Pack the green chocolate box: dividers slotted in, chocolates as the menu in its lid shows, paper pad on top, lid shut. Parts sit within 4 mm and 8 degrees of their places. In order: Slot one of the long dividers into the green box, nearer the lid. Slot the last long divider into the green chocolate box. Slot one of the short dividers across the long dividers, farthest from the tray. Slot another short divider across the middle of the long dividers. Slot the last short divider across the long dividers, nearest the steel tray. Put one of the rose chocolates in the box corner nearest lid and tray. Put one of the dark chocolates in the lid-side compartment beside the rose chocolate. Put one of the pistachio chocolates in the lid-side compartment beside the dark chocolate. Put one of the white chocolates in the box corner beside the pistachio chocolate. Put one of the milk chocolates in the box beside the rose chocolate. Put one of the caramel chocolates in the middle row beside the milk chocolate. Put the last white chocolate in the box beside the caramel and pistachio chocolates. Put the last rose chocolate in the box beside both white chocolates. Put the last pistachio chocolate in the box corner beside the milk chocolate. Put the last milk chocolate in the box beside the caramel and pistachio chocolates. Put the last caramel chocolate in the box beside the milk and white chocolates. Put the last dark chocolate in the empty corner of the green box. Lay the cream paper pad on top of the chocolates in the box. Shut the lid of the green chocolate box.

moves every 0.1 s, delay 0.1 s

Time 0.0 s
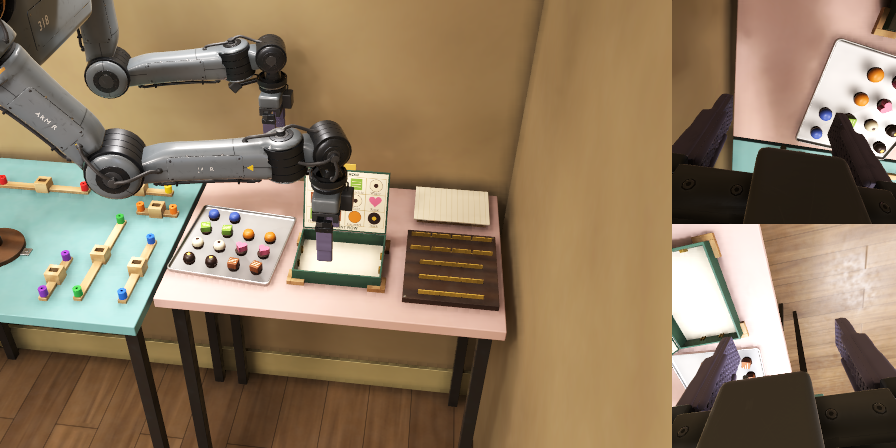C538 R496727522500600500488500401094e407673509 L462736633500600500488500401094e372688624

hold
L504496499500500498500
L510489499499500494500
L516481498499500491500
L520477497499500489460
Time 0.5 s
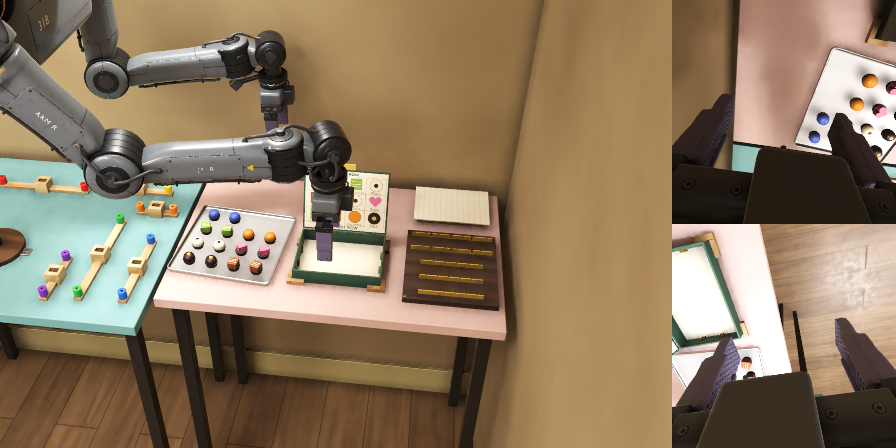C538 R496727522500600500487500401094e407673509 L465733632506600499488500401094e372688623

L519478497498500489460
L514483498498500492460
L508490499499500495460
L504496500500500498468
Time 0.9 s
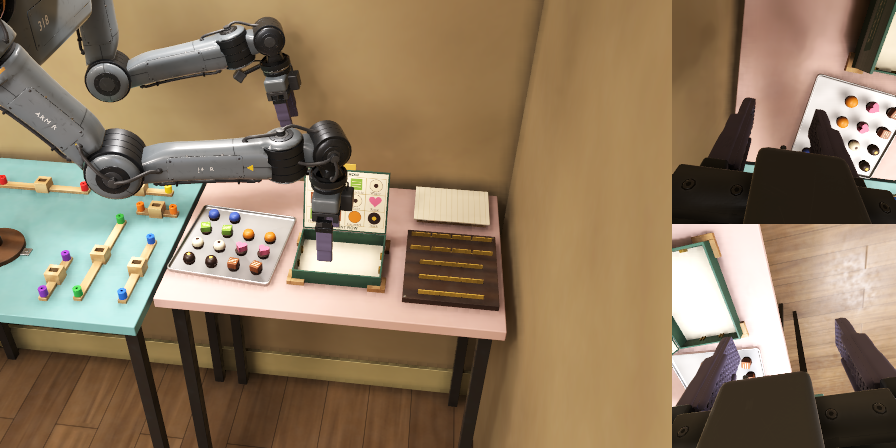C538 R496727522500600500487500401094e407673509 L472724631519598497488499401054e374688619

hold
hold
hold
hold
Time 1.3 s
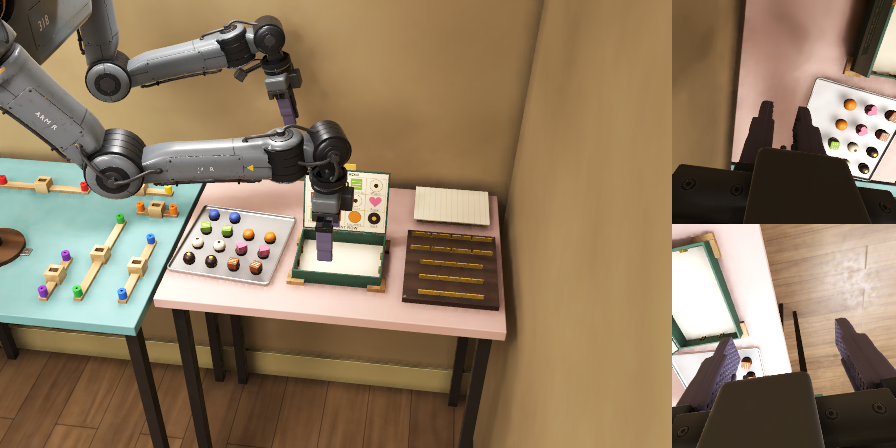C538 R496727522500600500487500401094e407673509 L473724631520598497488500401022e374688619

hold
B500501495
B499501487
B499502478
B499503469
B498504461
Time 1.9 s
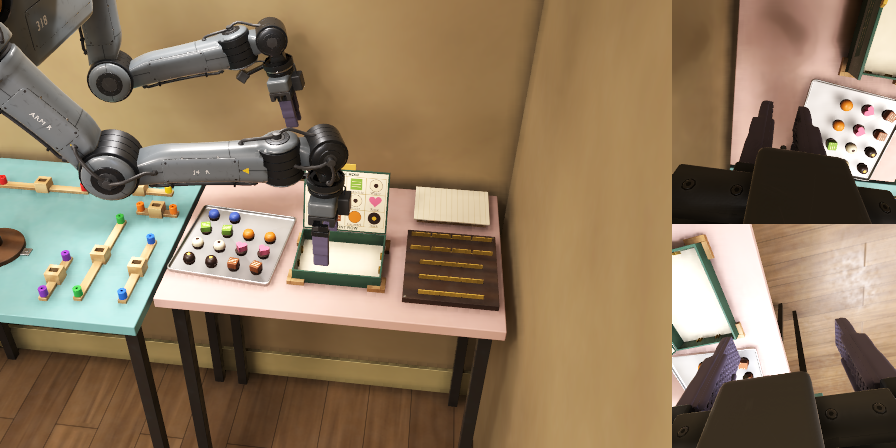C538 R494727518500600500484500401094e404673507 L475724627520598496484500401022e376688619

B497505454
B497506447
B498506441
B498506435
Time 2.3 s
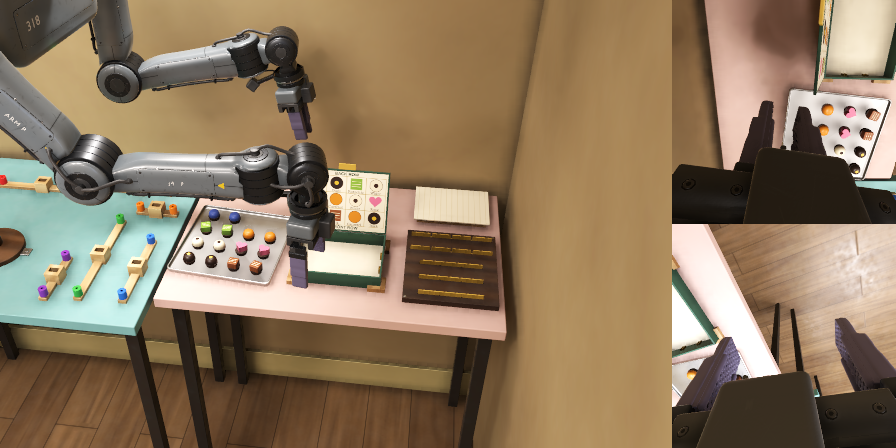C538 R486727501500600500470500404094e395673503 L482724613519598494471500404022e382688618

B497507430
B496508426
B496508423
B497508421
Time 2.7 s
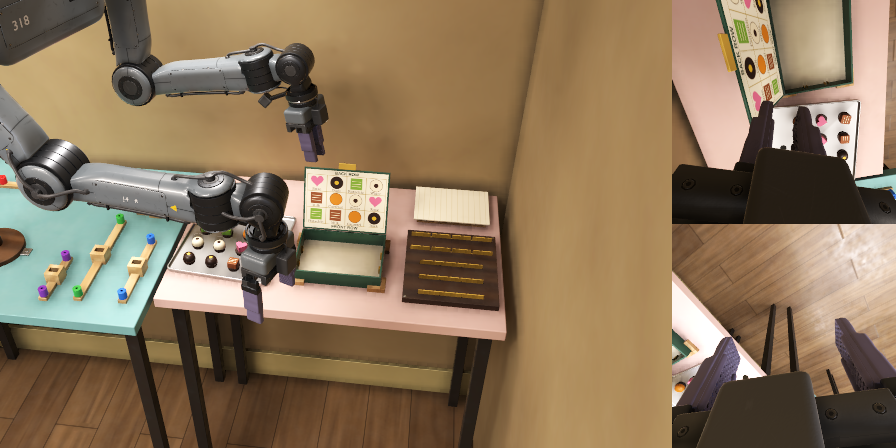C538 R469727479500600500451500413094e381673500 L488724588518598490451500413022e392688614

B497508420
B496509419
B496509420
B497508421
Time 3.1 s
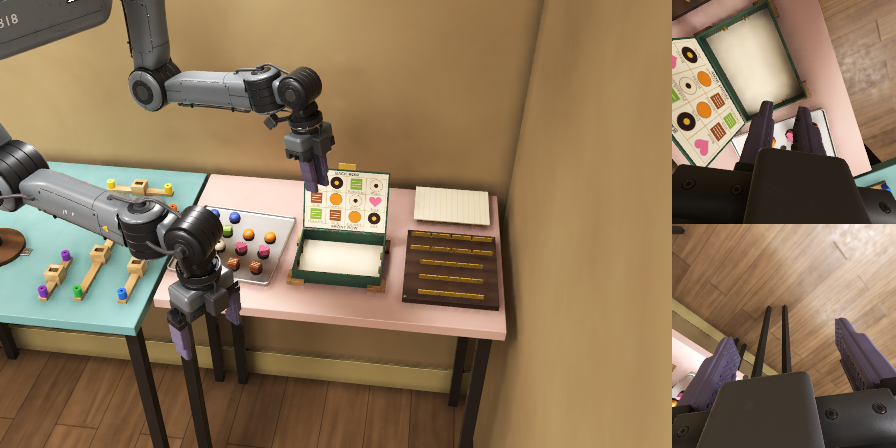C538 R444727458500600500431500428094e364673500 L490724559515598486431500427022e403688608

B497508423
B497507427
B497507431
B497507437
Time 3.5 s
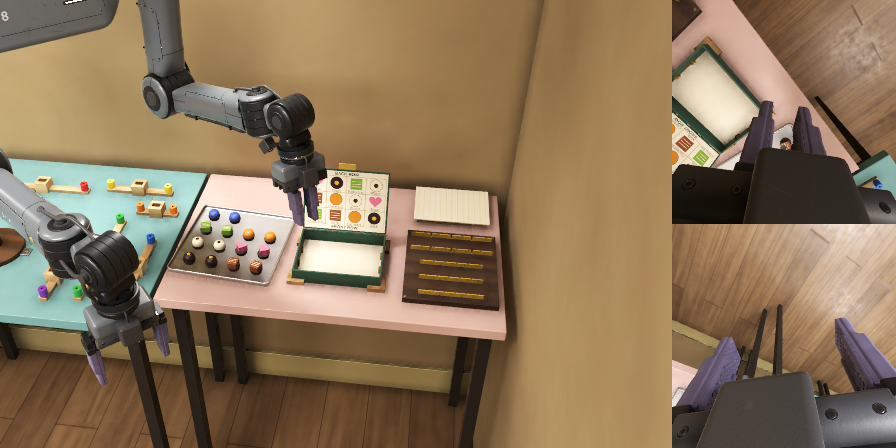C538 R415727444500600500416500446094e347673503 L484724532511598483416500446022e411688600

B497506443
B498505449
B498504455
B498504463
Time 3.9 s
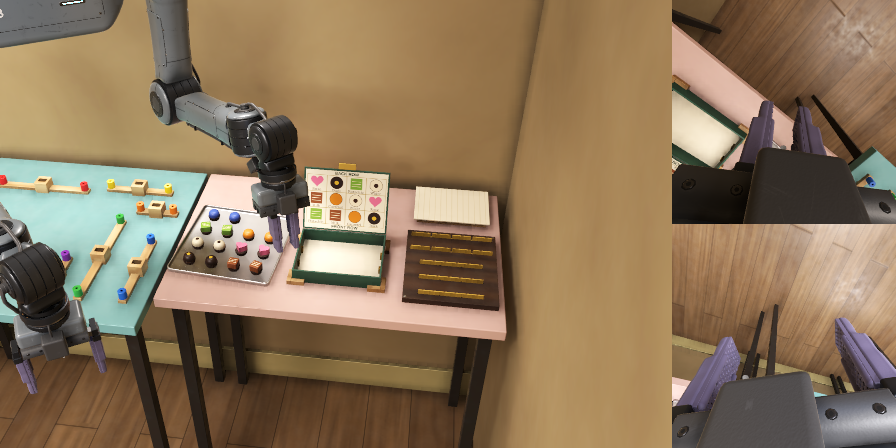C538 R392727438500600500408500462094e336673509 L475724512508598481408500461022e416688592

B499503472
B499502481
B499501489
hold
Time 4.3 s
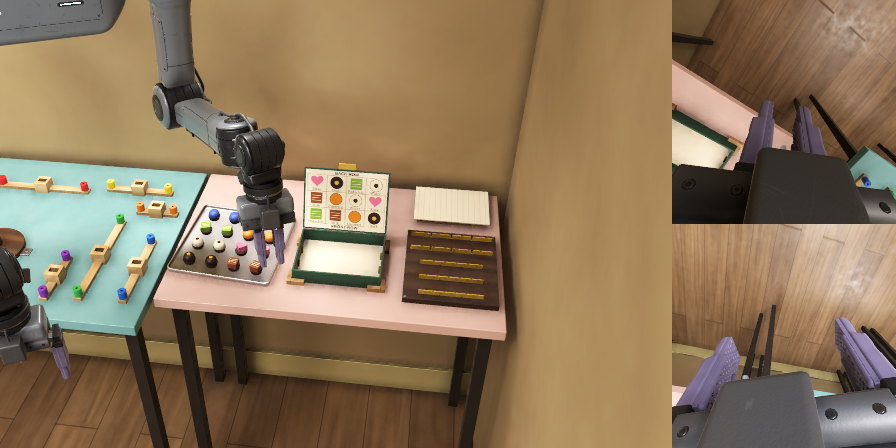C538 R380727437500600500405500470094e331673512 L470724503506598480405500470022e418688588

hold
hold
hold
hold
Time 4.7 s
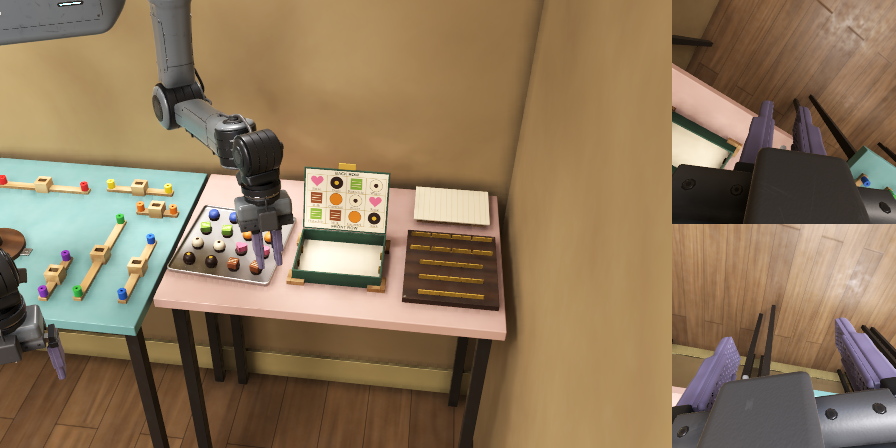C538 R379727437500600500404500471094e330673513 L469724503506598480404500471022e418688588

R500503500 L500503500
R500509500e500509500 L500509500e500509500
R500516500e500518500 L500517500e500518500
R500522501e500522500 L500522501e500522500
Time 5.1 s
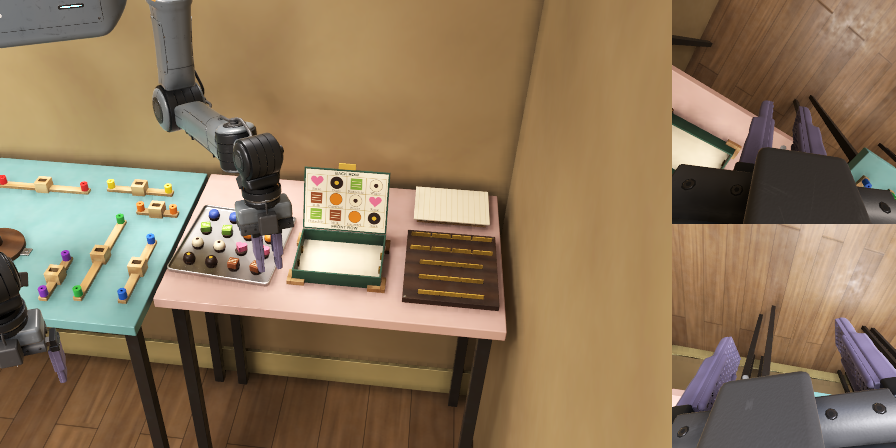C538 R379730437500600500404500471094e330675513 L469727502506598480404500471022e417690588

R500526500e500521500 L500526500e499521501
R500524500e500521500 L500524500e500520501
R500520500e500520500 L500520500e500520500
R500520500e500520500 L500520500e500520500
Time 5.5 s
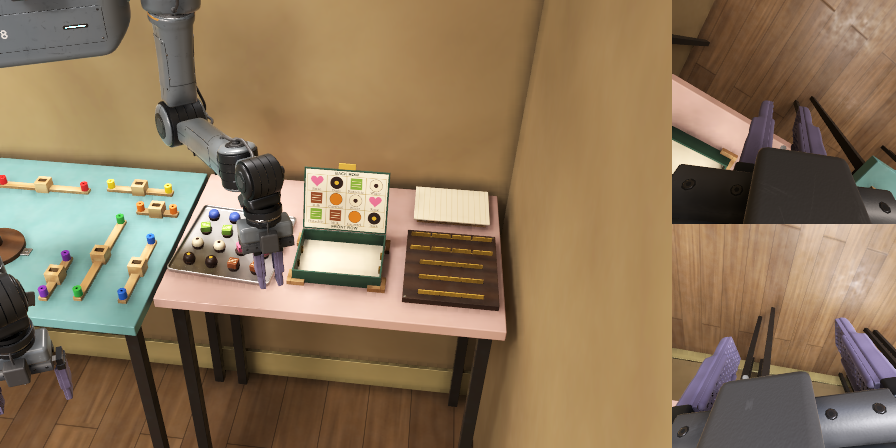C538 R379741437500600500404500471094e330684513 L469738503506598480404500471022e417699588

R500520500e500520500 L500520500e500520500
R500520500e500520500 L500520500e500520500
R500519500e500520500 L500518500e500520500
R500518500e500520500 L500519500e500520500
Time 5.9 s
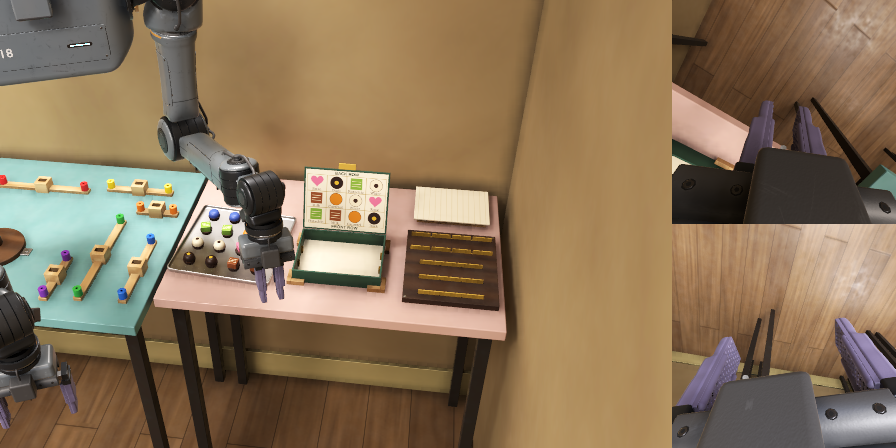C538 R379750437500600500404500471094e330693513 L469747503506598480404500471022e417708588

R500517500e500520500 L500518500e500520500
R500513500e501519500 L500513500e501520499
R500506500e501511500 L500505500
hold
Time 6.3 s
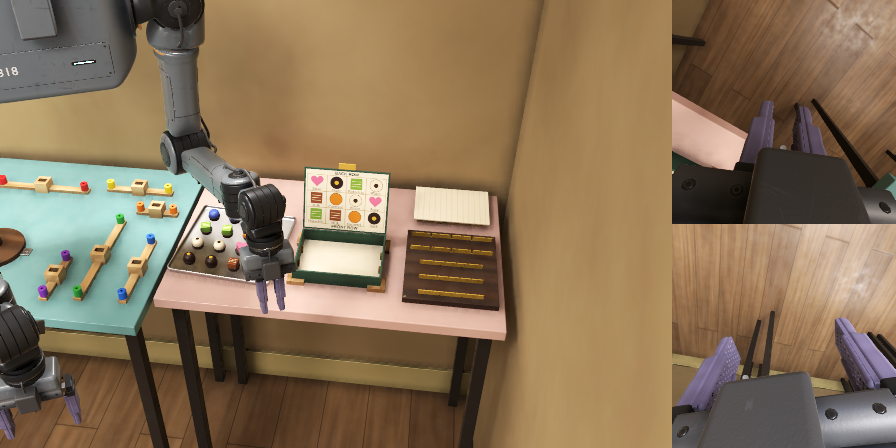C538 R379756437500600500404500471094e330702513 L469753503506598480404500471022e417717588

hold
hold
hold
hold
L505502502501499500500
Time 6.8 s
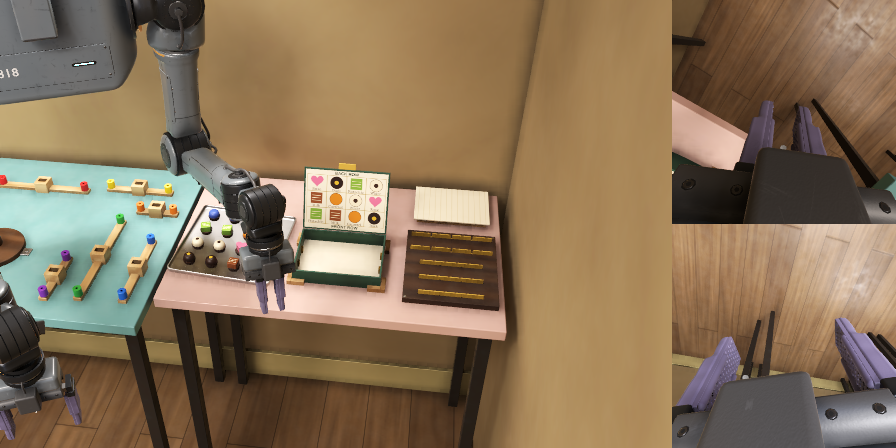C538 R379756437500600500404500471094e330702513 L469753503506598480404500471022e418717588

L518507508502496499500
R501500500 L537513516504492499500
L555517527507487498500
L571518538508482498500
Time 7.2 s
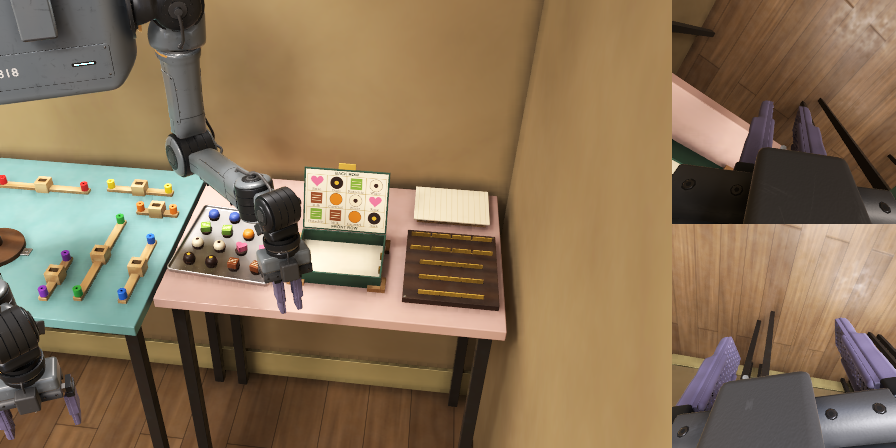C538 R379756437500600500404500471094e330702513 L480757508508599486407502462022e421717587

L583518550508478499500
L589514559508475499500
L590509567507472500500
L585504572504470501500
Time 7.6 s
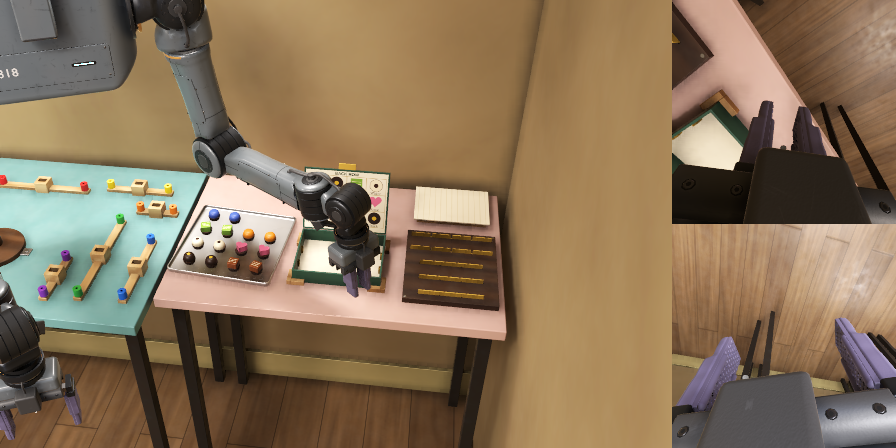C538 R379756437500600500404500471094e330702513 L517764531511599501426510434022e436716586

L575500573502470501500
L562498569500471502500
L549497561497473503500
L537497550496477503500
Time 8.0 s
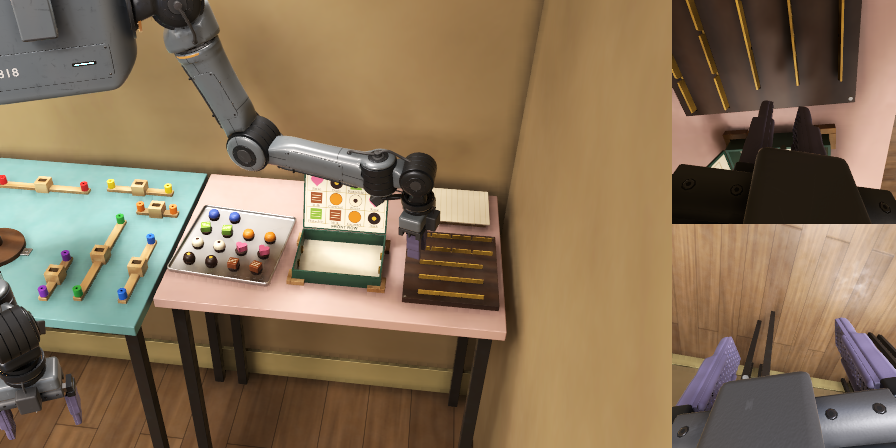C538 R379756437500600500404500471094e330702513 L547764562505600506461508408022e455711585

L527497539496481503500
L518498527496486502500
L510499516497491501500e509495505
L503500507e503499505
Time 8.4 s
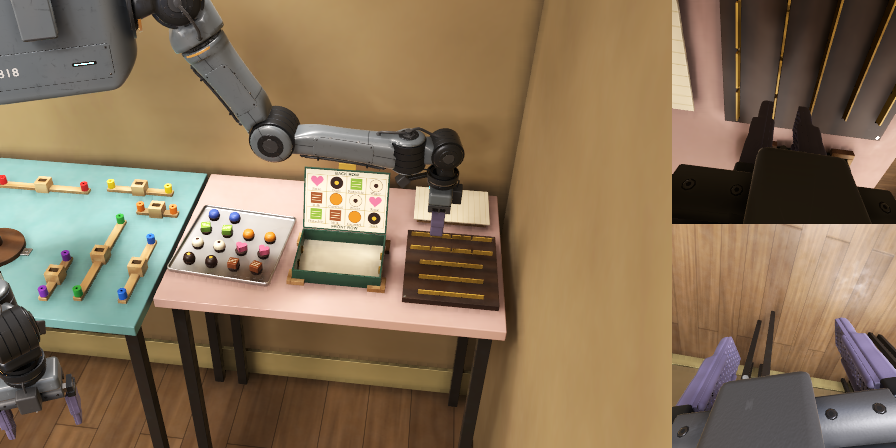C538 R379756437500600500404500471094e330702513 L557763577500600500486500401022e467705584

hold
hold
hold
L502502500
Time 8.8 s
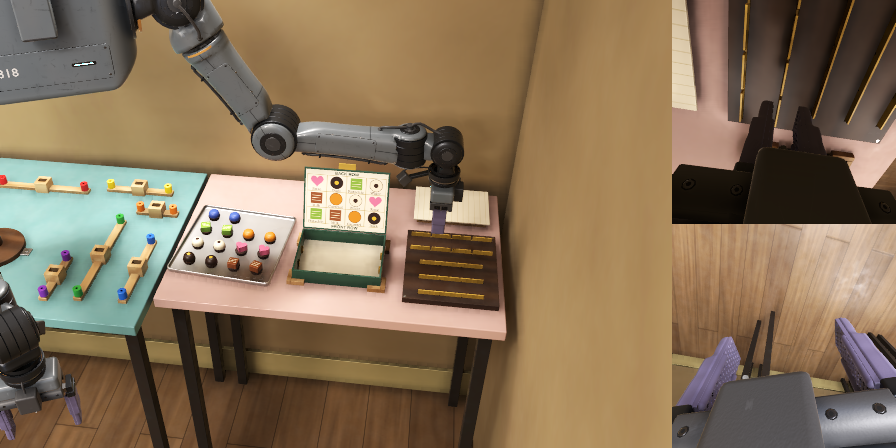C538 R379756437500600500404500471094e330702513 L558763578500600500487500401022e467704586

L511512499
L521521497
L522525497
L516526498
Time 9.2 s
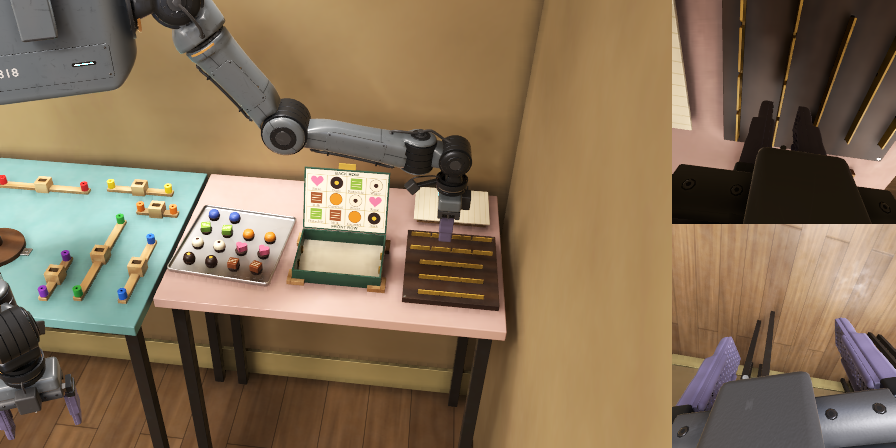C538 R379756437500600500404500471094e330702513 L564770578500600500487500401022e473700585

L508526499
L503522500
L502512500
hold
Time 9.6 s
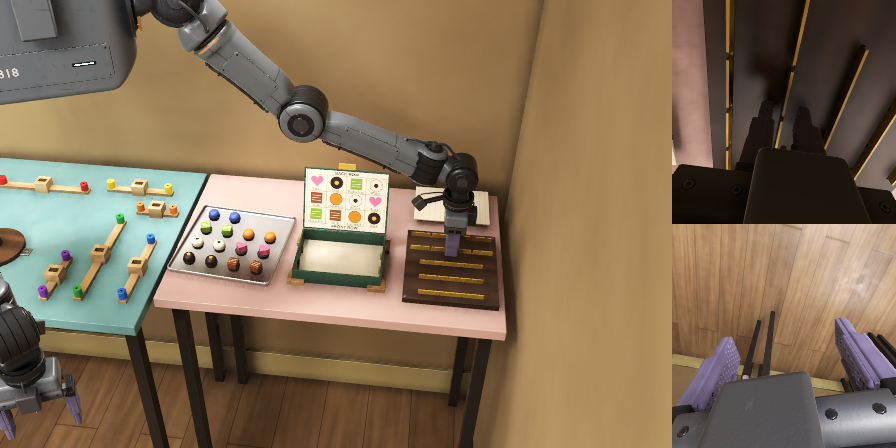C538 R379756437500600500404500471094e330702513 L567780577500600500487500401022e482692585

L501500500
L500500500500500500478
hold
hold
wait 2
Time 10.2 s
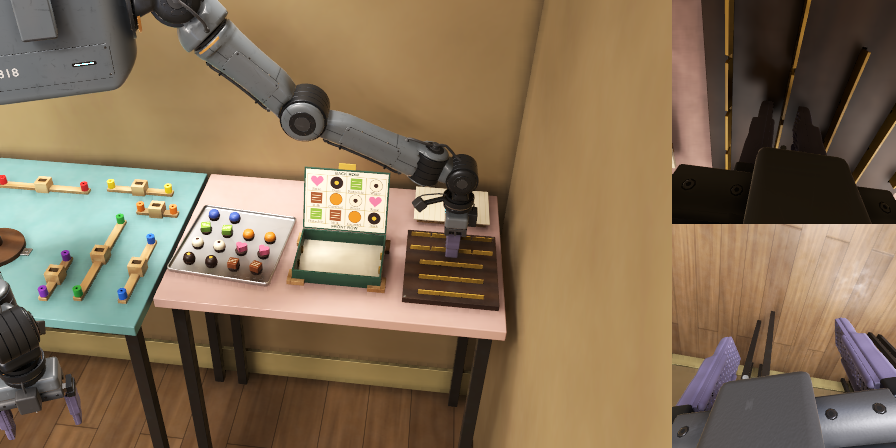C538 R379756437500600500404500471094e330702513 L567780577500600500487500401022e483691584

hold
hold
hold
L500490499
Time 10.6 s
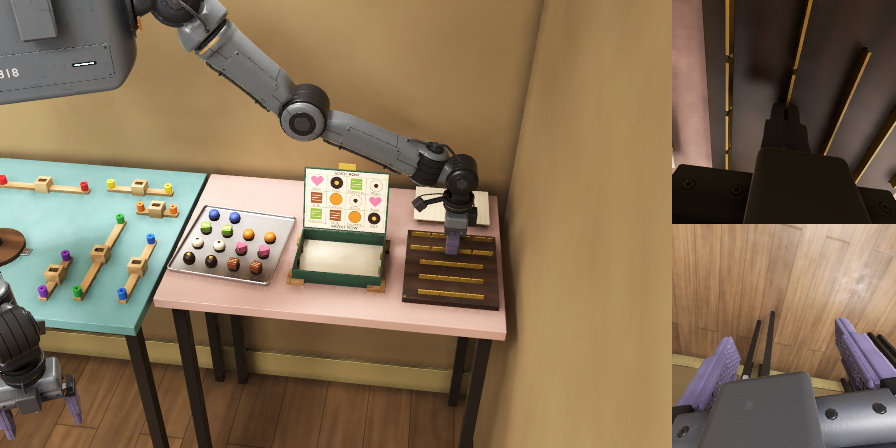C538 R379756437500600500404500471094e330702513 L567780577500600500487500401002e483692585

L499479499
L497472500
L492472500500500500500
L482480500
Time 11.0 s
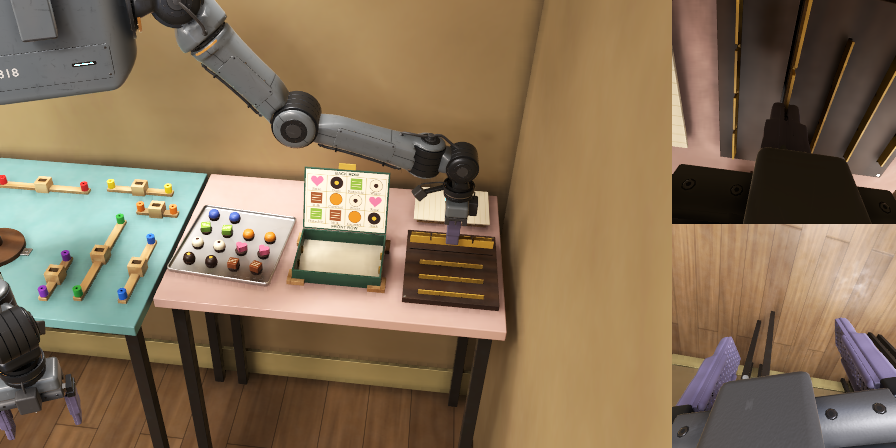C538 R379756437500600500404500471094e330702513 L566770577500600500487500401002e479696585

L470491500500500500500
L459498500
L452501500500500499500
L450501500
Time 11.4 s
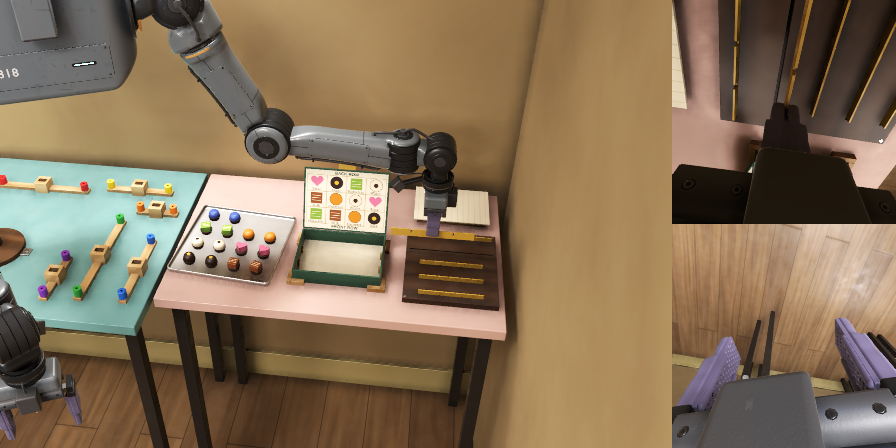C538 R379756437500600500404500471094e330702512 L552766577501600500487500401002e464706585

L450501500
L451501499
L451501499500500500500
L450501500
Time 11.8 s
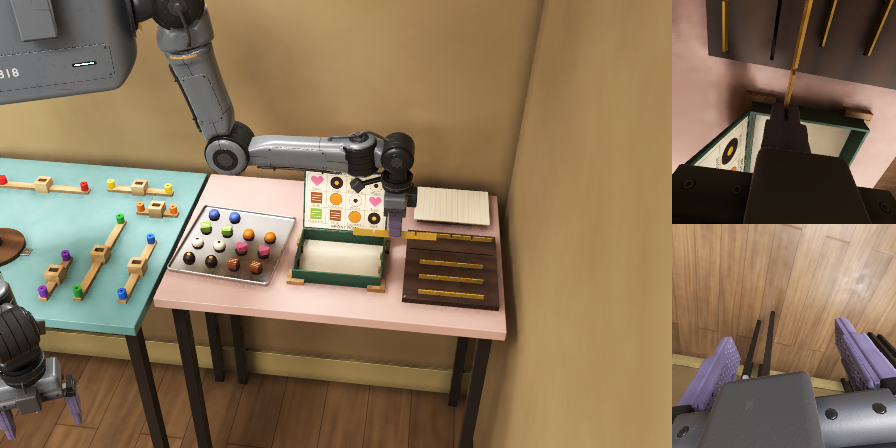C538 R379756437500600500404500471094e330702512 L531766577503600500487500401002e442715587

L450501500500500500500
L453501500
L458502499500500500500
L472506500
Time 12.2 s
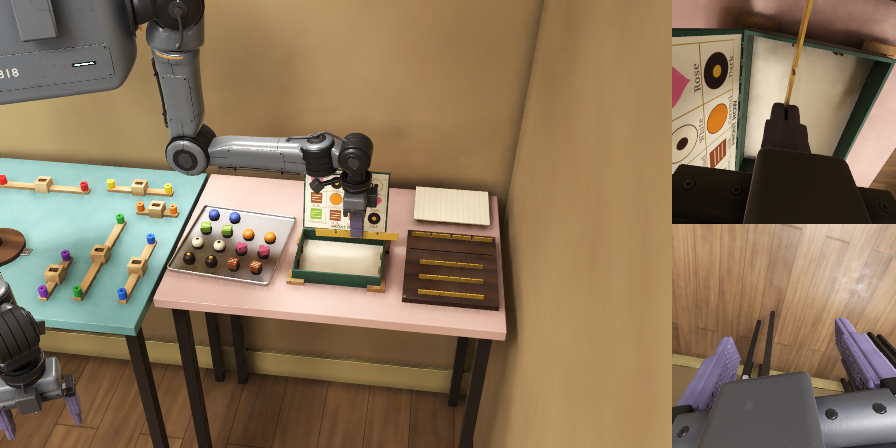C538 R379756437500600500404500471094e330702512 L509766576503600500487500401002e420718590

L485510500
L495507500
L499503499
hold
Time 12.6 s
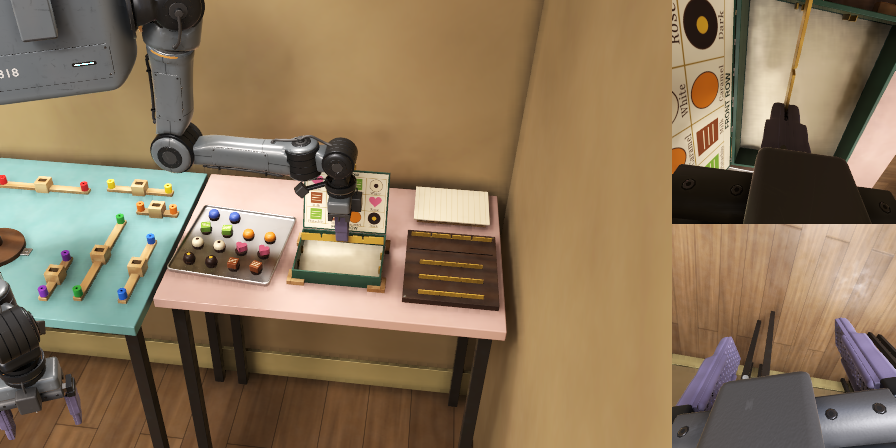C538 R379756437500600500404500471094e330702513 L503769576503600500487500401002e412717592

hold
L500503501
L500506502
L500507501
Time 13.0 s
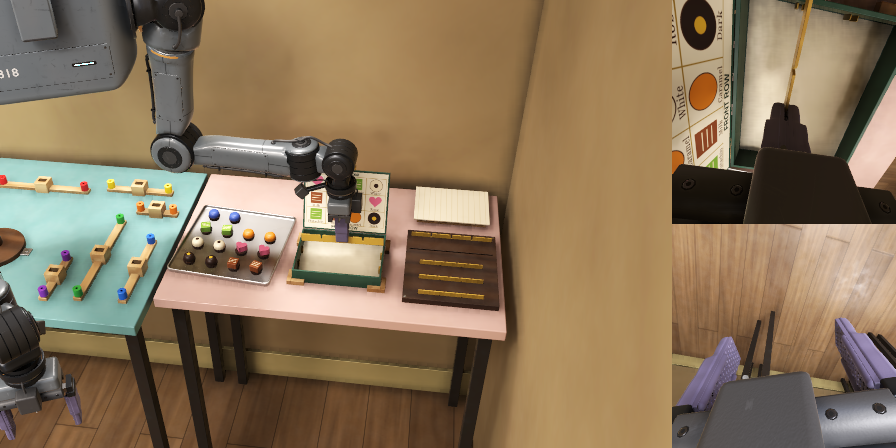C538 R379756437500600500404500471094e330702513 L503770576503600500487500401002e412717592

L500505500
L499503500
L497502501
L498503501
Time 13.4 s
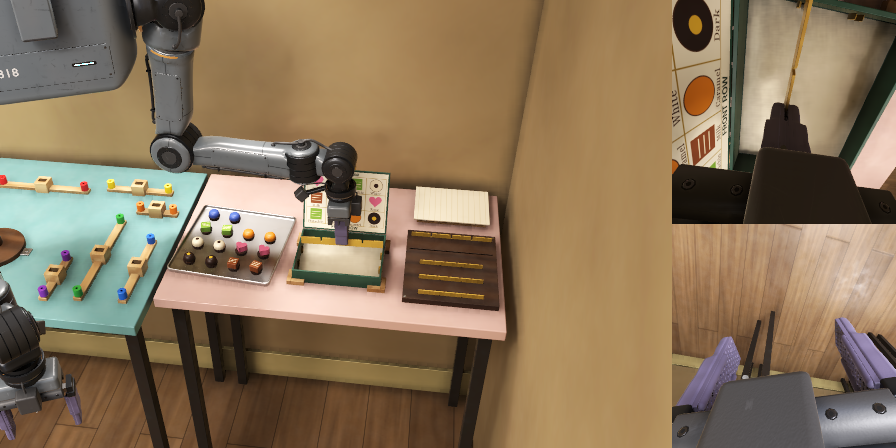C538 R379756437500600500404500471094e330702513 L503772577503600500487500401002e412717592

L499505500
L500507500
L501508500500499501500
L501510500500499502500
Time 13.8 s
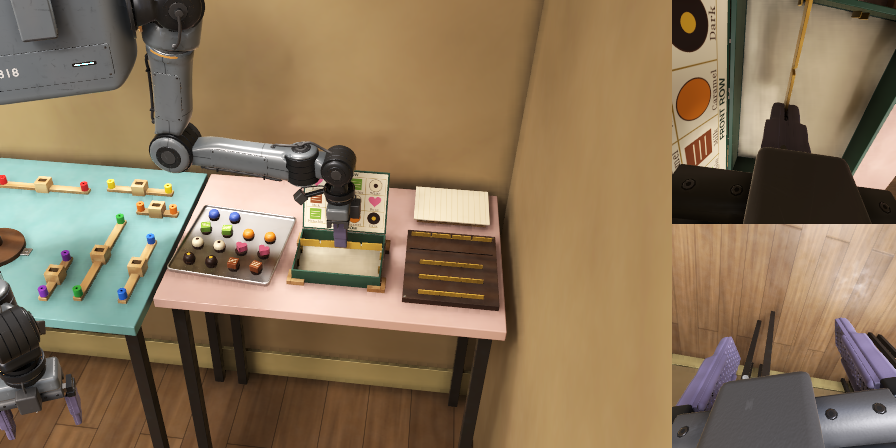C538 R379756437500600500404500471094e330702513 L502775577503600500487500401002e411717592

L501510499500500502500
L501510500
L500509500500500501500
L500506500
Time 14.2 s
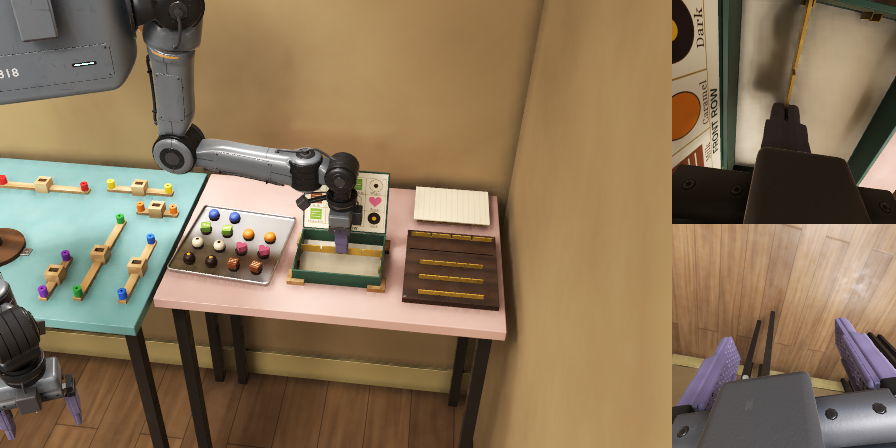C538 R379756437500600500404500471094e330702513 L503779577500600500488500401002e413717591

hold
hold
L500501500500500500513
hold
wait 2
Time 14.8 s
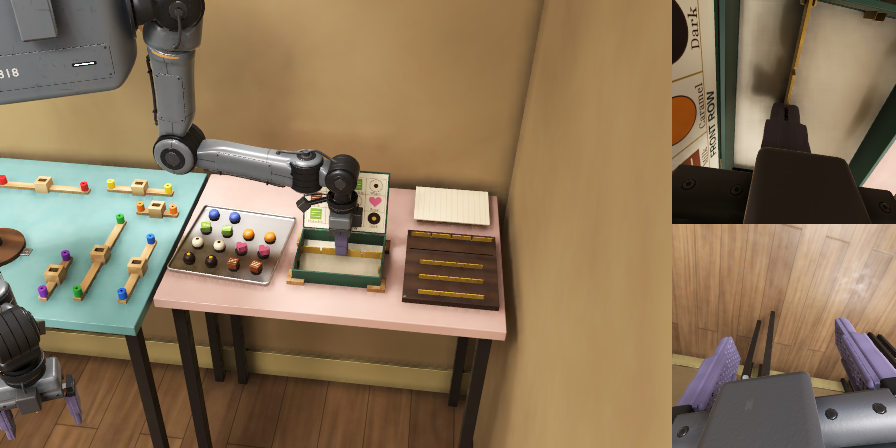C538 R379756437500600500404500471094e330702513 L503780577500600500488500401005e414717591

hold
hold
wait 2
L501485500
L504472500500500500507
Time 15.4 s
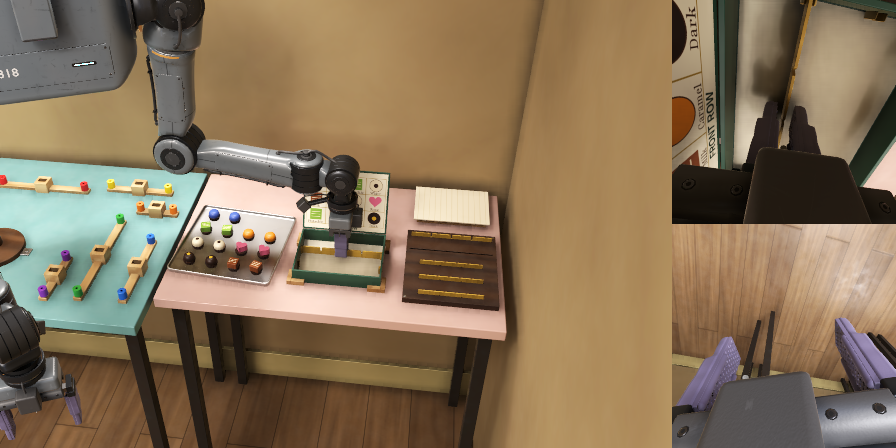C538 R379756437500600500404500471094e330702513 L503780577500600500488500401015e414717591

L515473500
L528481499
L541488498
L550493498
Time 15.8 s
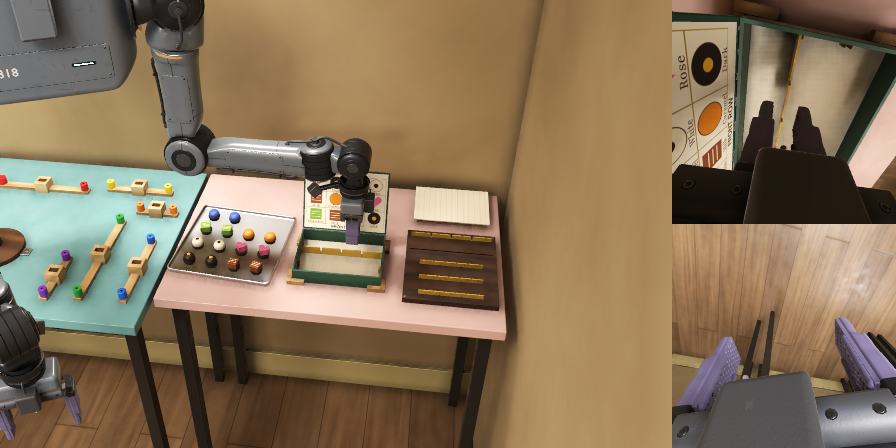C538 R379756437500600500404500471094e330702513 L511769576500600500488500401022e420718590

L554495498
L555495499
L554495504
L552495511
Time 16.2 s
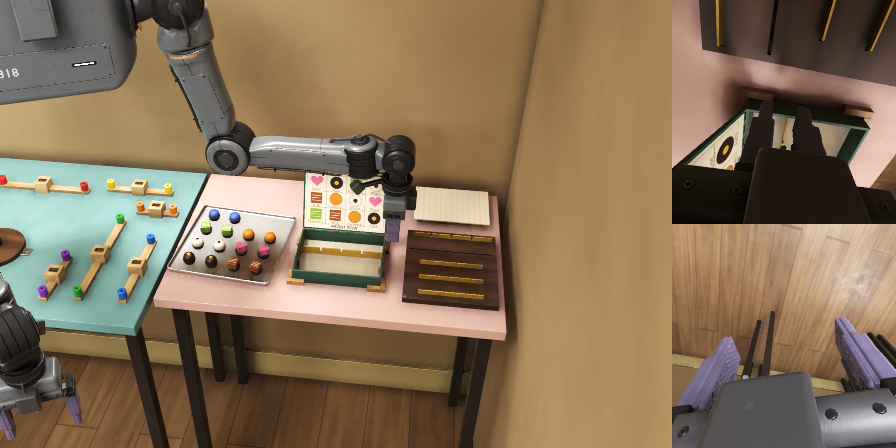C538 R379756437500600500404500471094e330702513 L535767576499600500488500401022e443715587

L547496522
L541497531
L532497530
L523498523
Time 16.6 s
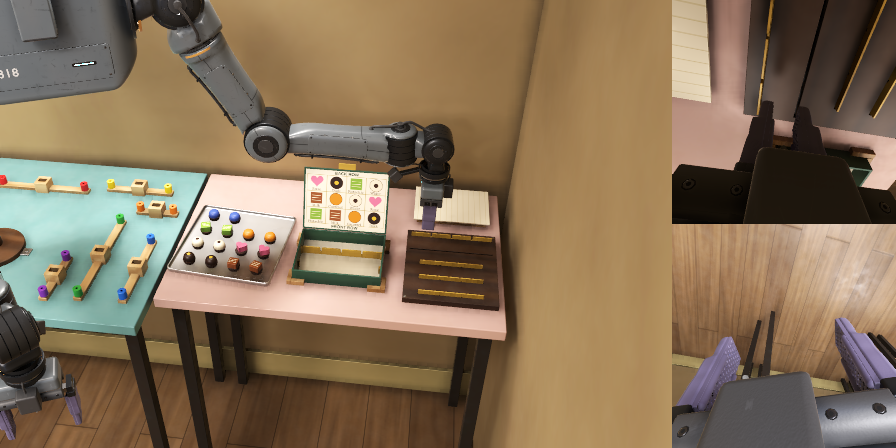C538 R379756437500600500404500471094e330702513 L555765587499600500488500401022e463707588

L511499512
hold
L499501500
hold
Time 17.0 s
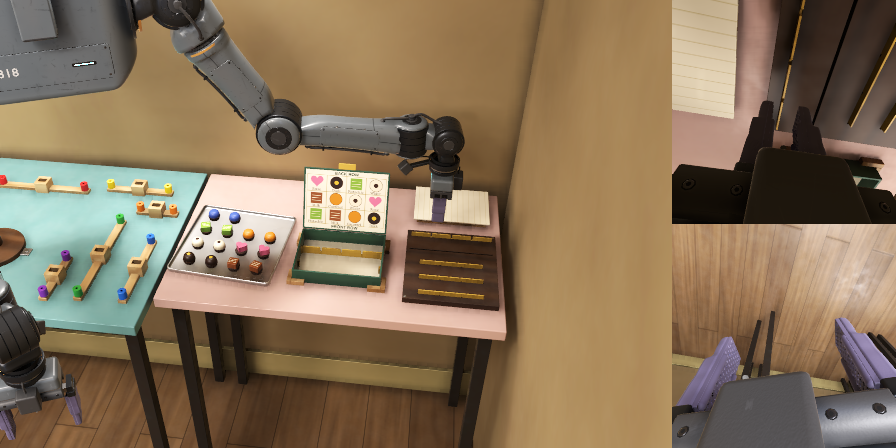C538 R379756437500600500404500471094e330702513 L559765591500600500488500401022e469704590

L502502500
L511510498
L521518496
L522521496
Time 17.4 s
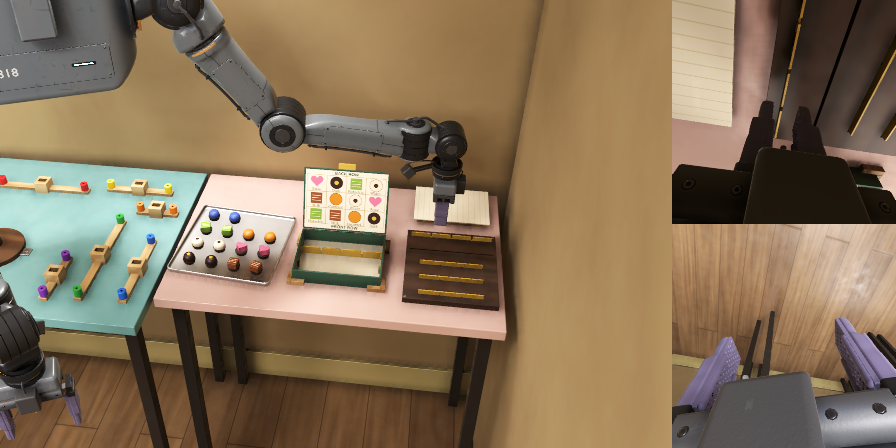C538 R379756437500600500404500471094e330702513 L562769591499600500488500401022e471702590

L516523498
L508524499
L504520499
L501511500
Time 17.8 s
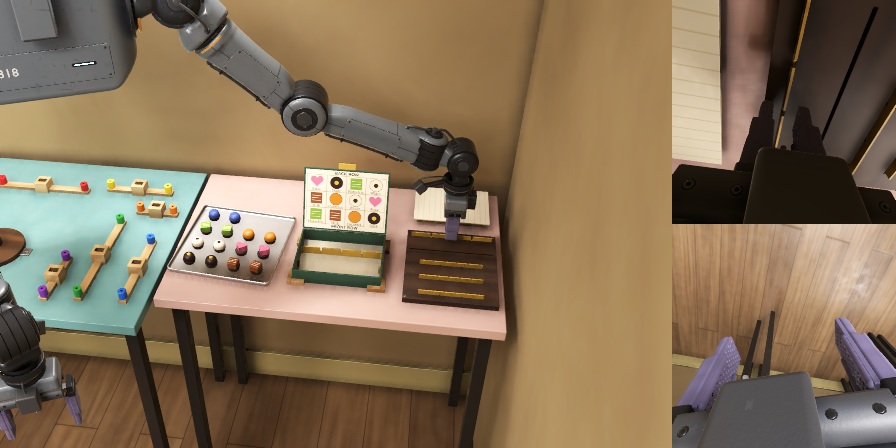C538 R379756437500600500404500471094e330702513 L568778590499600500488500401022e483692590

L501503500
L500501500
L500501500500500499478
hold
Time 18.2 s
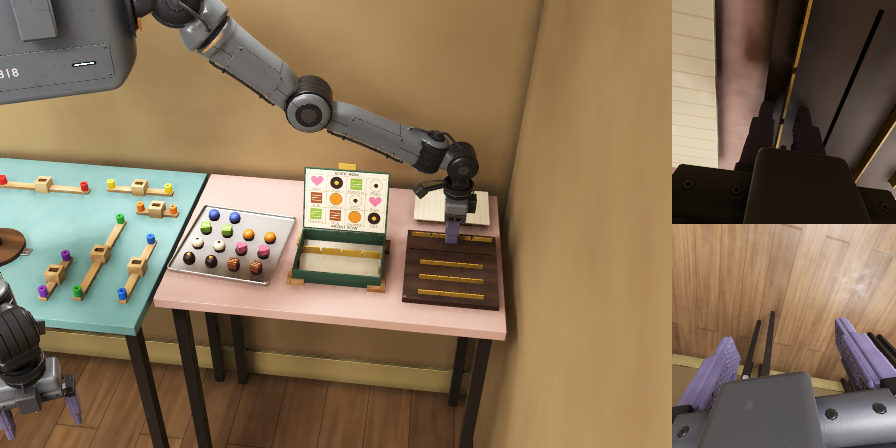C538 R379756437500600500404500471094e330702513 L568780590500600500488500401022e485689590

hold
hold
hold
hold
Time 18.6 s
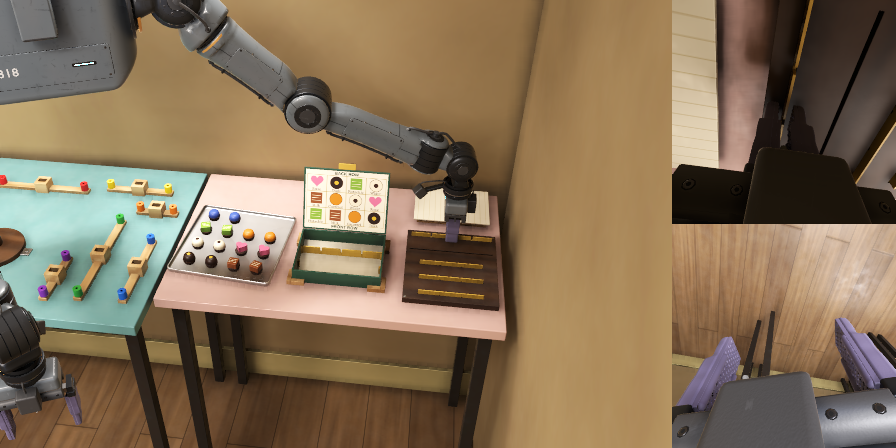C538 R379756437500600500404500471094e330702513 L569780590500600500488500401005e485690590

hold
hold
L499489499
L499476499
L497470496
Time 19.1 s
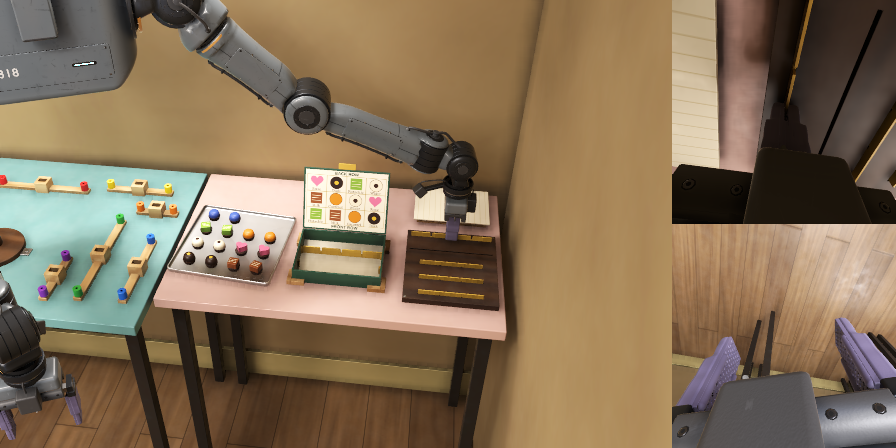C538 R379756437500600500404500471094e330702513 L568778590500600500488500401002e483692590

L493471491
L484481478
L475492468500500500500
L465498465
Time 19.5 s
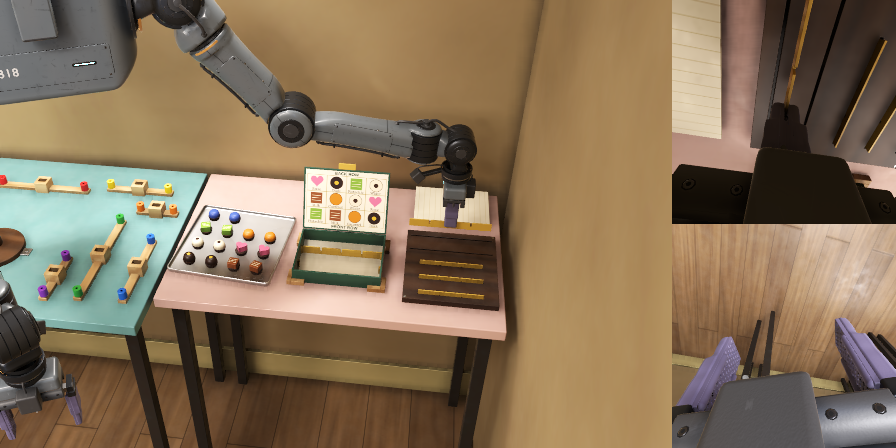C538 R379756437500600500404500471094e330702512 L565767585501600500488500401002e475699588

L457500470500500500500
L451501479
L447501487500500499500
L446501491
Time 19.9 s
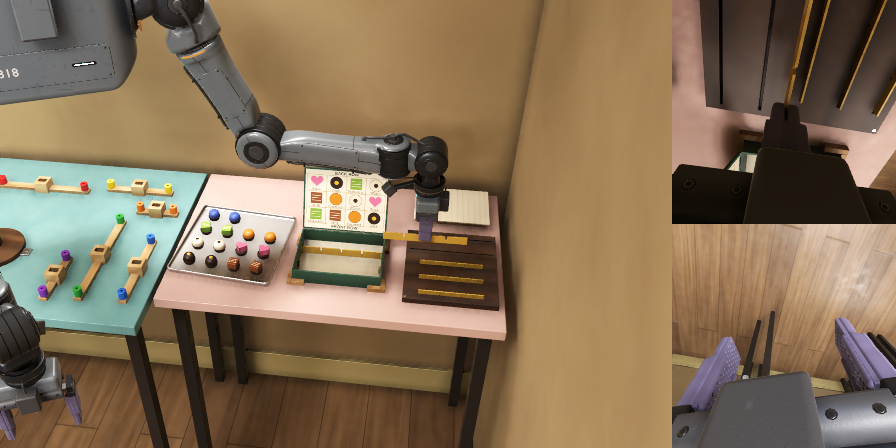C538 R379756437500600500404500471094e330702512 L547766572502600500488500401002e457710585

L445501492
L446501492
L447501492500500500500
L448501492
